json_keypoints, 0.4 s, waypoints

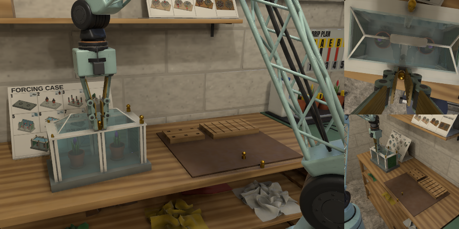R 742 -27 214, 0 0 -100, -56 -83 0, 15. Camera 74 658 550, 47 -83 -32, -87 -49 1
{"arm": {"points": [741.9, -26.7, 333.7, 751.4, -12.3, 213.6, 731.7, -41.2, 213.7]}}

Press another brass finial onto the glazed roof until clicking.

{"arm": {"points": [741.6, -26.8, 330.8, 747.2, -18.5, 210.8, 735.8, -35.3, 210.8]}}
